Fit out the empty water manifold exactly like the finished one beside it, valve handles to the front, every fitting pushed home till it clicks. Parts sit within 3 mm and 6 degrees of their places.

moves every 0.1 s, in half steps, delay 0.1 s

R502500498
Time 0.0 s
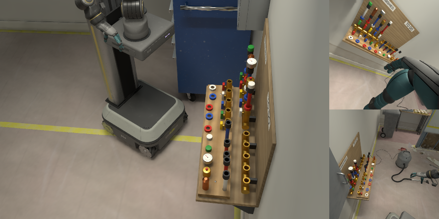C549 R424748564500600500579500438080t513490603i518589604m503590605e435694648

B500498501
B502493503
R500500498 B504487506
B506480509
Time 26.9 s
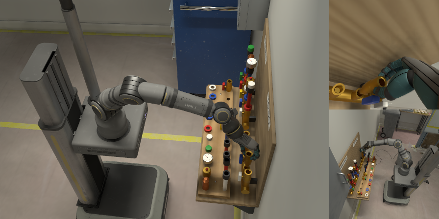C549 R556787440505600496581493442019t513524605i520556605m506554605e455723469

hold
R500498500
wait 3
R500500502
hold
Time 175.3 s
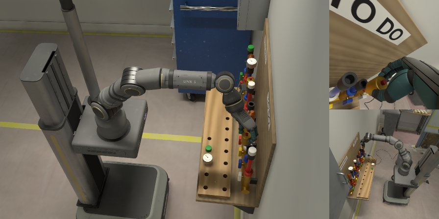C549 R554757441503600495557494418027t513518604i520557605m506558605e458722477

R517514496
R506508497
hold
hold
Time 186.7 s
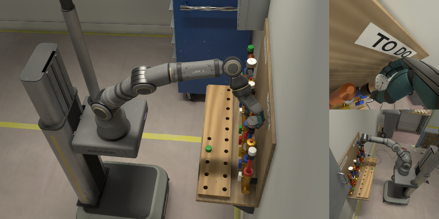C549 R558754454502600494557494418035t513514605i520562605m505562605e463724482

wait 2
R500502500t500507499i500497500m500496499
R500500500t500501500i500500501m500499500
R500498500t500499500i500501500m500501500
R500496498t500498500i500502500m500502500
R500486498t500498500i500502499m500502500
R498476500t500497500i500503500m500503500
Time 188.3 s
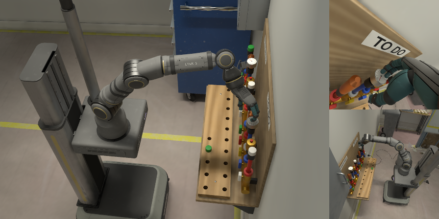C549 R553750460504600494557492418051t513507605i520571606m505571606e456718485

R498532502
R500536500
R502538500504500502500
R502536498i499498500
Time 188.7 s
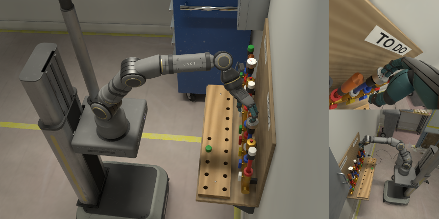C549 R553751461507599492557489418053t513507605i521573605m505573604e455717485

Ri499497500
Rm500497502
Ri499496500m500497502
R502530498t500502500i499495501
R502522498t500504499i499494500m500495501
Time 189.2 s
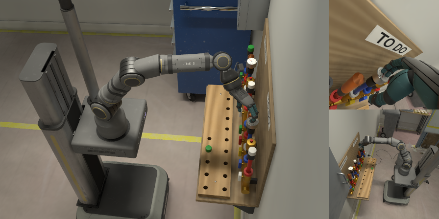C549 R553752461508599491557488418053t513507605i520573605m505573604e454717485

R502512496
R502502496t500504500
R502492498i500494500m500495501
R498478500
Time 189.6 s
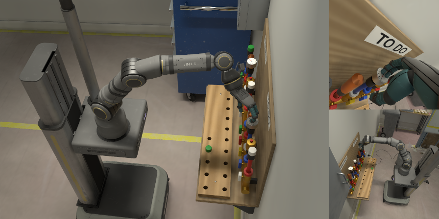C549 R553751460506600493557491418045t513512604i520568605m505570605e455717485

R492466503t500502500i500499500m500499500
R472478513t500508499i500497500m500498500
R453500524t499500500i500499500e449466506
R431534534
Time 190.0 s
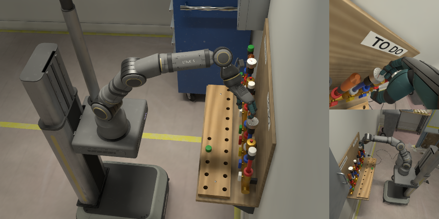C549 R549748463505600495557493418037t513516604i520565605m505567605e452715486

R421560536i500501500
R419582538t500498500
R425594535
R434604530
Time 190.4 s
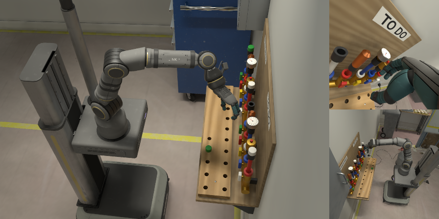C549 R536760469505600494557492418040t513513604i520566605m505566605e438708491

R444612525
R453616522
R461620519
R470622514
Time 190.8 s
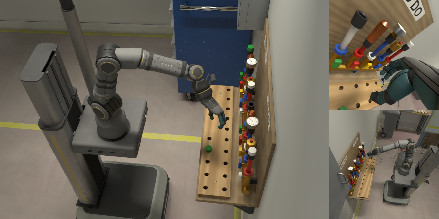C549 R527780474505600494557492418041t513513604i520566605m505566605e434707493

R476624511
R481624510
R485624506
R491620505
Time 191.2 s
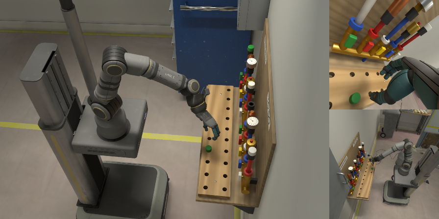C549 R523802475505600494557493418041t513513604i520566605m505566605e442709491

R494612503e570538472
R496592501
R498566500
R500536500
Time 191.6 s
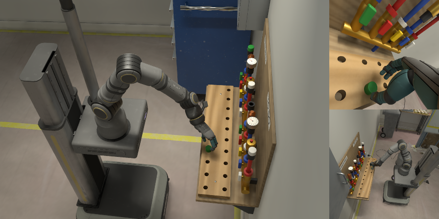C549 R522819476504600495557493418041t513513604i520566605m505566605e453715487

hold
hold
hold
R500510500t500503500i500497500m500498500
R500518500t500505500i500495500m500495500
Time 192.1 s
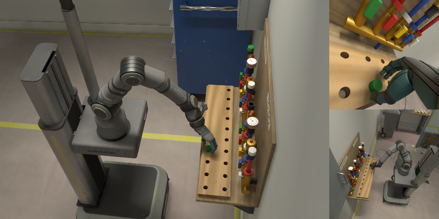C549 R522821476505600495557493418041t513513604i520566605m505566605e454716486

R502520500t500505500
R500514498t500505500i500495500m500495500
R500506498t500504500i500496500m500495500
Rt500504500i500496500m500495500
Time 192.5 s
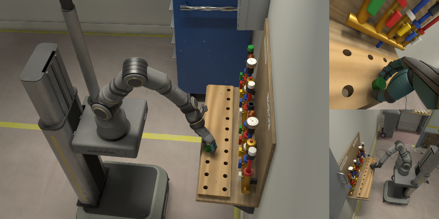C549 R522824476505600495557493418030t513518605i520560605m505560605e456718486

Rt500504500i500496500m500495500
Rt500504500i500496500m500495500
Rt500502500i500496500m500498500
Rt500499500i500495500m500501500
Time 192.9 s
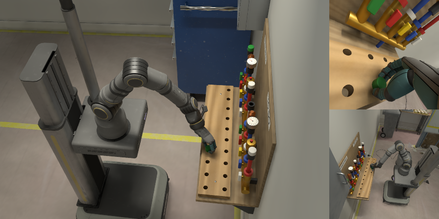C549 R522824476505600495557493418022t513521605i520556605m505556605e456718486

Rt500504499i500499500m500498499
R500498498t501510497i499498499m500495498
R500482498t501515496i499496498m500494498
R500460500t501511498i499496499m500495499
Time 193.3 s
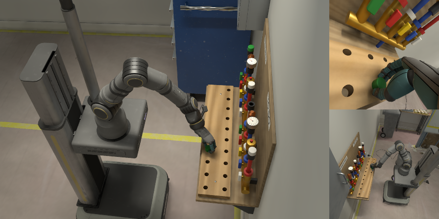C549 R522824476505600495557493418021t513522604i520555605m505555605e456717486

R502434500
R502414500i499495499m500494498
R506394501
R512378500t500510497
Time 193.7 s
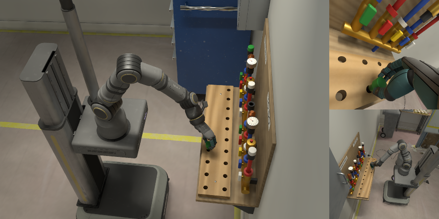C549 R522812476505600495557493418020t513522605i520555605m505555605e447712489

R520370502t500511497
R526370503
R534372504
R542376505t501512497
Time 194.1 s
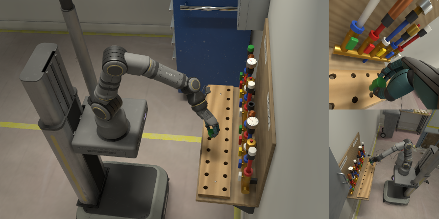C549 R526790477505600494557493418020t513522604i520555605m505555605e437708493

R554380507i499494498m500494498
R562384508
R573390509
R581396510t501513497m499493498
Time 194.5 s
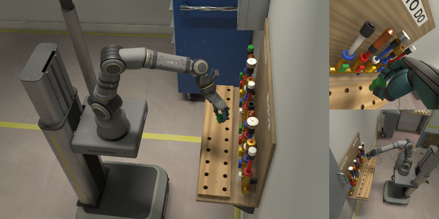C549 R535769478504600495557493418020t513522604i520555605m506555605e441709492

R591404511m499493497
R597414512e604558487
R595432512
R586454509
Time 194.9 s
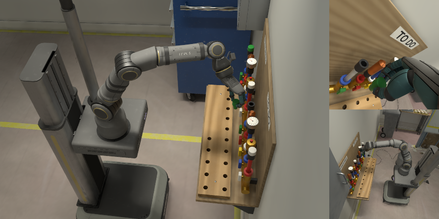C549 R551752481504600495557494418020t513522605i520555605m505554605e458718490

R562486508
R538512505
R518518500
hold
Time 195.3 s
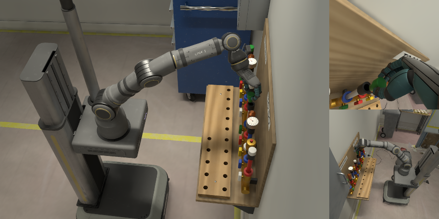C549 R561750482504600495557494418020t513522605i520555605m505554605e467726492

hold
hold
Rt500514496
hold
R502502498502500502500
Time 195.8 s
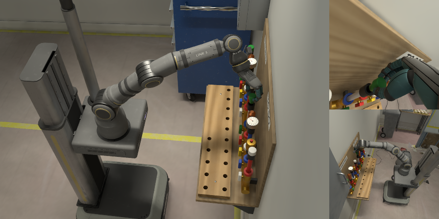C549 R562751482504600495557493418020t513522605i520555605m505555605e468726492

R502504498503500504500
R502512498
R500518498
R500522498
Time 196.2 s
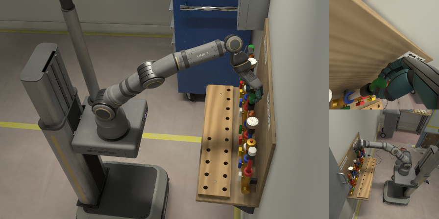C549 R562752482502600496557495418020t513522605i520555605m505555605e469728492

R498526498
R498528498
R500524498
R500516500
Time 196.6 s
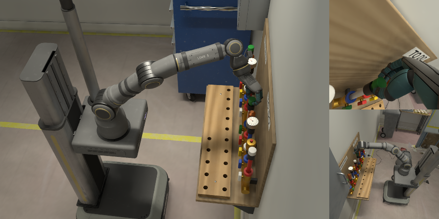C549 R562757481502600496557495418020t513522605i520555605m505555605e467726491

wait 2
R500502498
hold
Rt500510498i500496499m500495499
R500500498500500502500t500503500i500499500m500498500
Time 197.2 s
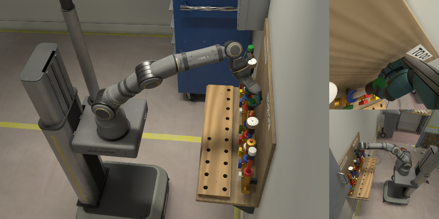C549 R562758482503600496557495418020t513522605i520555605m505555605e467726491

Rt500499500i500501500m500501500
R500498498t500499500m500501500
R500496500t500499500i500502500m500502500
R500486500t500498500i500503500m500503500
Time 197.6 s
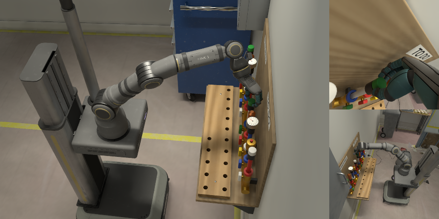C549 R562758481502600496557496418023t513520605i520556605m505556605e468727491

R500478500500500498500t500495500i500506500m500506500
R495470505498500498500t500493500i500508500m500508500
R488470513499500496500
R481478522m501504500
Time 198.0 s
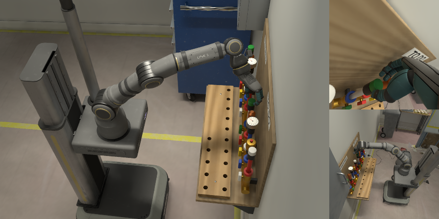C549 R561753483503600495557494418037t513514605i520564605m505564605e467726492

R478490528498500498500
R483504524i500501500
R488514515
R493522505
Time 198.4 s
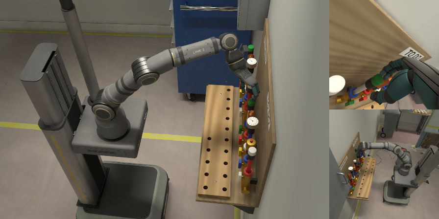C549 R558753487504600494557493418040t513513605i520565605m506565605e464722493

R496528501
R498530502
R500536502
R500538500
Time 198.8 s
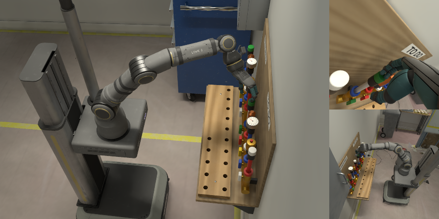C549 R558755487506600493557491418041t513513605i520567605m506566604e462721493

Rm499499501
Ri499498501
Rm499498502
Ri499497501
R502532498t500497500i499501501m499502502
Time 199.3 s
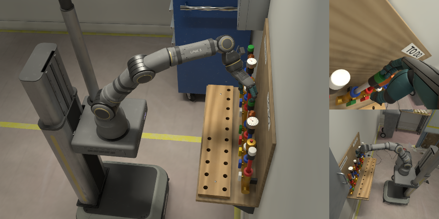C549 R557755487508599492557489418041t513513605i520567605m506567604e461720493

R502524498t500491500i499507501m499509502
R504514497t500490500i499511501m499512502
R505504495i499511500m499513502
R505492491i500511499m499513501
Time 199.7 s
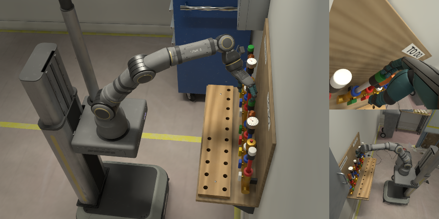C549 R557755488506600493557491418056t512504605i519575606m505571605e462721493

R499478492i500505499m500513501
R486466496i501499500m500508500
R456466500i501497500m501497499
R425472501m501494499
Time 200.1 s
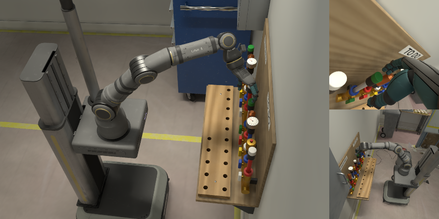C549 R555751487504600494557493418065t513502605i520578606m505583606e461720493

R399486501
R385496500m500497500
R385506502
R391508500m500499500
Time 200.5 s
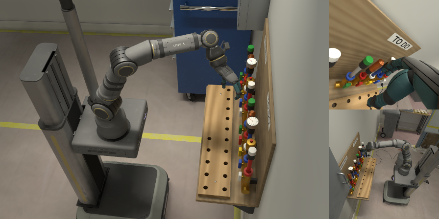C549 R537749488505600494557492418062t513502605i520577605m505577605e440709494

R411510501
R436508498
R464506498
hold
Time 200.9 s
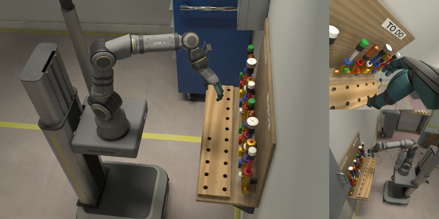C549 R524751488505600494557492418062t513502605i520577605m505577605e427705499

hold
hold
hold
hold
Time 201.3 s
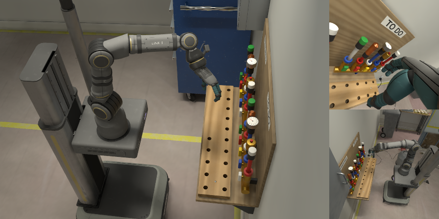C549 R523751488504600494557493418062t513502605i520577605m505577605e426705499

hold
hold
hold
hold
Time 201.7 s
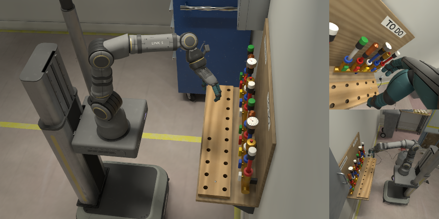C549 R523751488504600494557493418062t513502605i520577605m505577605e427705499

done
